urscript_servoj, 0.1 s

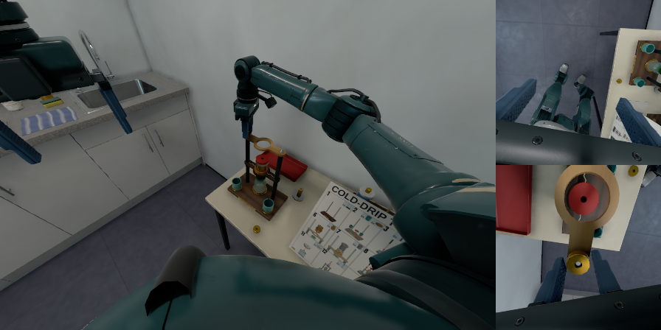R joints 84 23 -73 57 77 -99 160, 604 -190 318, 0 0 -100, -79 62 1, 36. L joints 122 40 -90 104 -61 103 -93, 389 152 514, 0 0 -100, 33 -94 0, 110. Torso joints 475. Base. Head -18 45. Camera 107 -26 666, 67 -22 -71, -32 -95 0
servoj([1.4604, 0.3965, -1.2720, 0.9867, 1.3476, -1.7277, 2.7966]) # right
rq_move(172) # right
servoj([2.1261, 0.7022, -1.5662, 1.8211, -1.0622, 1.8032, -1.6197]) # left
rq_move(0) # left
set_torso([0.475])
set_base([0.000, 0.000, 0.0000])
set_head([-0.3208, 0.7845])

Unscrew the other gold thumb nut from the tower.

servoj([1.4611, 0.3959, -1.2729, 0.9855, 1.3481, -1.7276, 2.7701]) # right
rq_move(255) # right
set_base([0.000, 0.000, -0.0001])
set_head([-0.3222, 0.7830])
